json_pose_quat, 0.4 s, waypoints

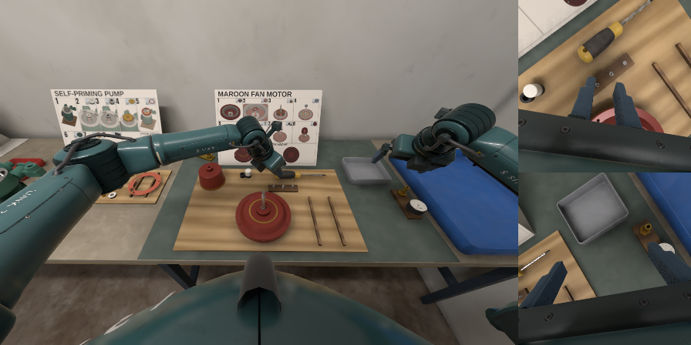R 503 -400 985, 47 -17 -86, -35 -94 0, 110. L 547 -54 916, 30 -36 -88, -77 -64 0, 26. Base. Head 0 45. Camera 111 0 1337, 71 0 -70, 0 -100 0
{"right": {"position": [0.503, -0.400, 0.985], "rotation": [0.045, 0.950, -0.170, 0.256], "gripper": 0.110}, "left": {"position": [0.547, -0.054, 0.916], "rotation": [0.104, 0.878, -0.414, 0.217], "gripper": 0.026}, "base": [0.000, 0.000, 0.000], "head": [0.001, 0.779]}

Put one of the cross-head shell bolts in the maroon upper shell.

{"left": {"position": [0.556, -0.054, 0.844], "rotation": [0.102, 0.880, -0.409, 0.219]}}
